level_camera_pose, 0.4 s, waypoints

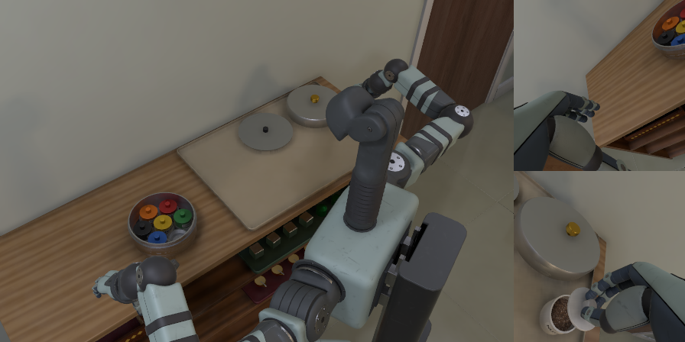R 329 1210 1405, 0 100 0, -24 0 97, 7, tips 13 30 104, 20 49 105, 5 49 105, -8 36 47. L -284 1069 616, 0 100 -1, 82 -1 -58, 81, tips 13 10 103, 18 -89 104, 3 -89 105, -11 -90 102. Base. Camera 1310, 0 73 68, 100 0 0
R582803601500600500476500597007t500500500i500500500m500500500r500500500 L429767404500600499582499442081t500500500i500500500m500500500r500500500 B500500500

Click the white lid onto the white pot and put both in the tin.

R582815601500600500476500597000t501511497i499494498m500494497
